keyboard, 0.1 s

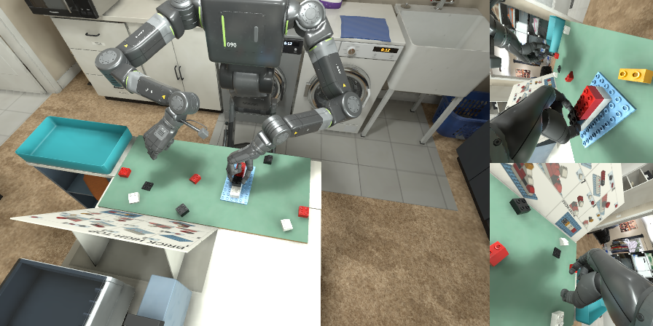R -304 672 528, -34 90 25, -59 0 -80, 21, tips 15 21 125, 15 71 126, 7 44 74, -10 40 66, -21 39 60. L -34 720 443, -12 83 -54, 98 1 -20, 15, tips 15 -27 124, 16 -68 125, 7 -45 63, -10 -43 56, -22 -42 51. Base. Camera 781, -1 81 58, 100 1 0

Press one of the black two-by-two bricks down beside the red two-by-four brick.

R> x1 L> f1 x15
